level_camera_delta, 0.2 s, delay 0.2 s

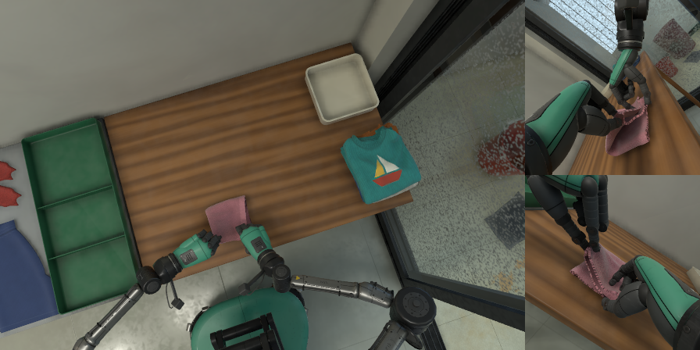R -63 1139 -5, -31 94 16, -42 -28 86, 14, tips 16 27 125, 16 68 126, 6 44 74, -10 40 66, -21 39 59. L -137 1082 -15, 38 80 46, -80 54 -28, 0, tips 16 -36 125, 16 -53 126, 7 -45 63, -10 -43 56, -22 -42 51. Base. Camera 1164, 0 99 17, 100 0 0

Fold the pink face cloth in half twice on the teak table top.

R497495506488500493488t499508500i500490500m500500501r500500500l500500500 L500500500t500486495i502513495m500500500r500500500l500500500
